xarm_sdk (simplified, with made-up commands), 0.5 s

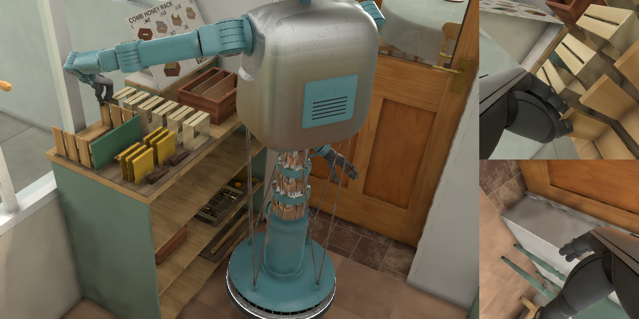R 60 -292 609, -85 -6 -52, 23 -93 -27, 96, tips 15 -12 123, 21 106 124, 4 106 125. L 464 576 920, 10 8 -99, -59 81 0, 2, tips 15 -39 124, 24 -56 126, 6 -56 125. Base. Camera -1209 752 1822, 74 -33 -58, -39 -92 3
right.set_servo_cartesian([60.1, -291.7, 608.6, -152.4, 54.0, 36.9])
right.set_gripper_position(850)
right.move_thumb(15.0, -12.0, 123.1)
right.move_index(21.2, 105.7, 124.2)
right.move_middle(4.1, 106.3, 125.3)
left.set_servo_cartesian([464.2, 575.6, 919.5, 179.8, 7.4, -143.9])
left.set_gripper_position(21)
left.move_thumb(14.9, -38.8, 124.4)
left.move_index(23.8, -56.0, 125.6)
left.move_middle(5.7, -56.2, 125.1)
base.move(0.0, 0.0, 0.0)

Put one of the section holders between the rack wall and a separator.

right.set_servo_cartesian([60.1, -291.8, 608.6, -152.4, 54.0, 36.9])
left.set_servo_cartesian([465.0, 575.3, 965.1, 170.8, 7.5, -143.8])
left.set_gripper_position(0)
left.move_thumb(17.9, -61.8, 114.2)
left.move_index(21.8, -44.6, 120.9)
left.move_middle(5.2, -45.4, 120.0)
base.move(0.0, 0.1, 0.0)
